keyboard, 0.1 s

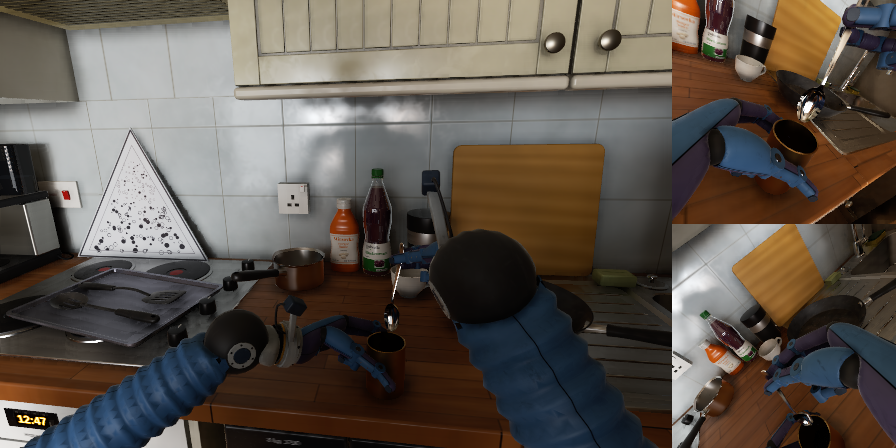R 95 202 526, -53 30 79, 85 17 50, 0, tips 15 35 144, 24 48 142, 7 48 143, -9 36 58. L 75 365 499, 88 41 -26, -28 0 -96, 67, tips 15 1 144, 23 -80 142, 7 -82 142, -9 -32 66. Camera 1321, -1 27 96, 100 2 0

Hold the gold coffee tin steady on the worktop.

L> x14 middle -1 1 -1
